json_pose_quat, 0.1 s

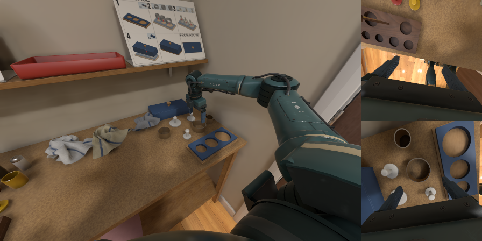R 534 -414 154, 1 -17 -99, -100 1 -1, 101. L 388 319 258, 0 0 -100, 0 -100 0, 110. Base. Head -32 36. Camera 104 -46 520, 69 -43 -58, -52 -85 0
{"right": {"position": [0.534, -0.414, 0.154], "rotation": [0.057, 0.701, -0.708, 0.063], "gripper": 0.101}, "left": {"position": [0.388, 0.319, 0.258], "rotation": [0.000, 1.000, 0.000, 0.000], "gripper": 0.110}, "base": [0.000, 0.000, 0.000], "head": [-0.551, 0.620]}

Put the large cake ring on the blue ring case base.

{"right": {"position": [0.536, -0.419, 0.146], "rotation": [0.057, 0.702, -0.707, 0.063]}, "head": [-0.549, 0.621]}
